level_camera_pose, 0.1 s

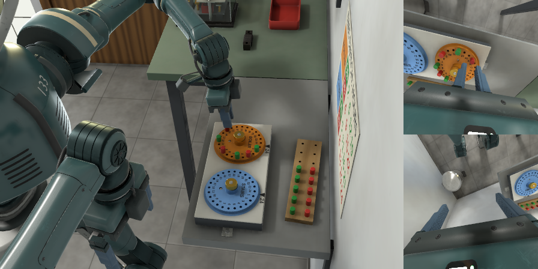R -176 638 403, 0 100 0, 36 0 93, 110. L -9 800 819, 12 99 -2, 18 0 98, 20. Base. Camera 885, -7 72 69, 100 9 0
R456659351500600500536500593110 L498700455512599498518500598020 B500500500

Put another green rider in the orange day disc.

L504694450511599498518500598020
